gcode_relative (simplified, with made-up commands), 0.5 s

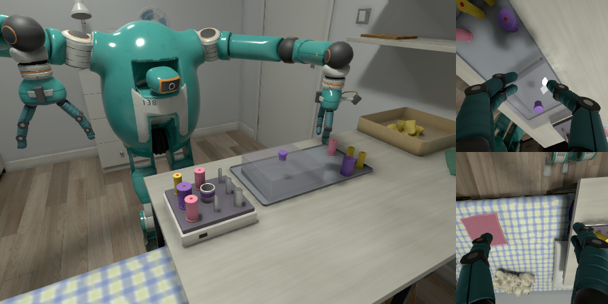R 377 -311 1034, 0 0 -100, 0 100 0, 126, tips 0 -75 146, 12 74 147, -12 74 147. L 536 411 973, 0 0 -100, 79 -62 0, 47, tips 0 33 145, 12 -31 146, -12 -32 147. Base. Camera 1099 -186 1310, -80 38 -46, 43 91 0

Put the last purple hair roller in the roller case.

T2 G91 G1 X12.3 Y102.8 Z-25.0 A-0.1 B-0.2 C0.0 S47.1
